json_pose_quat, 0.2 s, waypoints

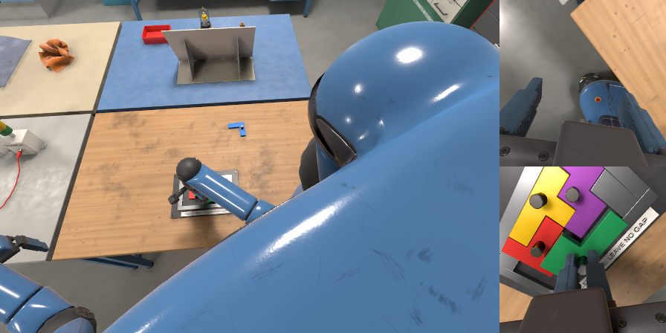R 415 -136 58, -1 0 -100, -99 -11 1, 13. L 563 349 200, 0 0 -100, 0 -100 0, 94. Base. Head -45 62. Camera 77 -45 877, 33 -33 -88, -71 -71 0
{"right": {"position": [0.415, -0.136, 0.058], "rotation": [0.003, 0.746, -0.666, -0.003], "gripper": 0.013}, "left": {"position": [0.563, 0.349, 0.200], "rotation": [0.000, -1.000, 0.000, 0.000], "gripper": 0.094}, "base": [0.000, 0.000, 0.000], "head": [-0.785, 1.082]}

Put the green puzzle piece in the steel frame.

{"right": {"position": [0.415, -0.136, 0.053], "rotation": [-0.001, 0.745, -0.667, -0.001], "gripper": 0.000}, "left": {"position": [0.562, 0.348, 0.200]}}
